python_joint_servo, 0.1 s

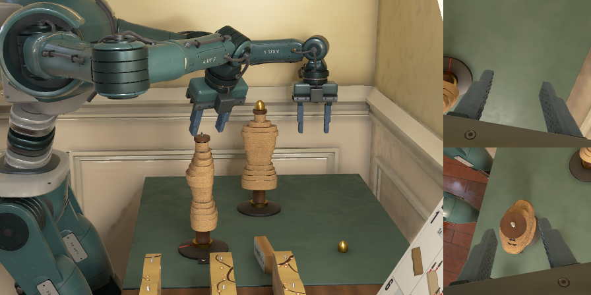R joints 94 61 -92 117 119 -74 -63, 356 -154 280, -21 46 -86, 90 43 1, 50. L joints 74 13 -54 36 -125 95 105, 639 210 181, 0 0 -100, 100 -3 0, 55. Torso joints 434. Base. Camera 330 -1601 644, 4 96 -27, 100 -4 0
right.servo_j([1.636, 1.061, -1.614, 2.051, 2.069, -1.297, -1.093])
right.gripper.move(0.050)
left.servo_j([1.292, 0.220, -0.945, 0.623, -2.183, 1.655, 1.832])
left.gripper.move(0.055)
torso.move(0.434)
base.move(0.000, 0.000, 0.000)

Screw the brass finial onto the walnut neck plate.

right.servo_j([1.647, 0.933, -1.648, 1.854, 2.010, -1.416, -1.306])
left.servo_j([1.291, 0.218, -0.945, 0.618, -2.184, 1.652, 1.830])
torso.move(0.436)
